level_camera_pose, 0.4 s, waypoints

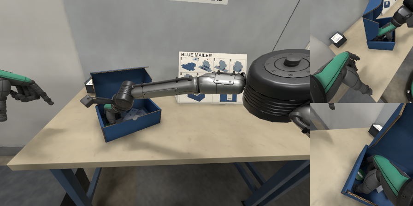R -173 359 376, -17 98 -9, -51 -1 86, 43, tips 15 7 124, 15 87 125, 7 44 74, -10 41 66, -21 39 60. L -380 235 308, 19 96 -22, -37 -14 -92, 72, tips 15 12 123, 15 -106 124, 7 -43 75, -10 -40 66, -22 -39 60. Base. Camera 379, 3 53 85, 100 -5 0
R457590344483598491449499586043t500500500i500500500m500500500r500500500l500500500 L405559327519596478463486408072t500500500i500500500m500500500r500500500l500500500 B500500500

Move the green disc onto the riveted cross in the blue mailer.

R457590344483598491449499586035t500505500i500495500 L405559327518596478462486408072i500500499
